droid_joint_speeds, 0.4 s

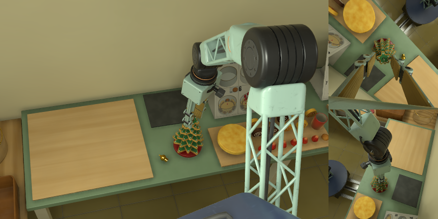R joints 4 29 111 0 39 -39, 719 -43 198, 0 0 -100, -59 81 0, 52. Torso joints 148. Base. Camera -92 374 1424, 57 -21 -80, -24 -97 8

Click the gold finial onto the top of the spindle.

[-0.01, -0.04, -0.05, 0.00, 0.09, 0.01, 0.71, 0.000, 0.000, 0.000, 0.000]
